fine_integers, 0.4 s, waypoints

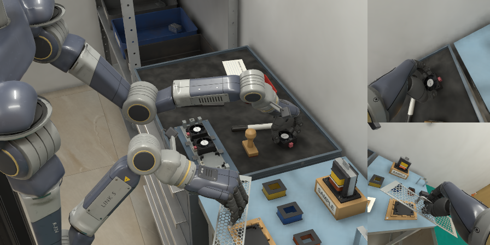R 469 -215 152, 33 -9 -94, 91 -23 34, 0, tips 15 48 121, 21 53 126, 5 48 123, -12 48 121, -28 50 110. L 699 135 36, 1 1 -100, -92 -40 -1, 44, tips 15 -17 124, 24 -76 125, 6 -76 125, -10 -41 62, -21 -39 56. Base. Camera 304 -918 928, 8 79 -60, 99 -14 -6
46873,-21543,15183,22500,17497,2997,0,1495,4800,12133,2113,5315,12552,450,4786,12349,-1234,4750,12132,-2846,4991,10965,69914,13542,3577,-26180,17159,-101,4432,1504,-1672,12427,2399,-7580,12534,637,-7627,12501,-988,-4060,6213,-2070,-3948,5607,0,0,0

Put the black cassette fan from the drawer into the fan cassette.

46864,-21571,15211,22499,17496,3001,0,2082,7917,10160,1906,2796,11217,493,4057,11946,-1222,4610,12071,-2753,4970,10956,69398,13447,11706,-25596,17643,-516,3020,1595,-2437,12327,2300,-7145,12439,657,-7195,12417,-986,-4059,5861,-2089,-4007,5292,2,-13,-3
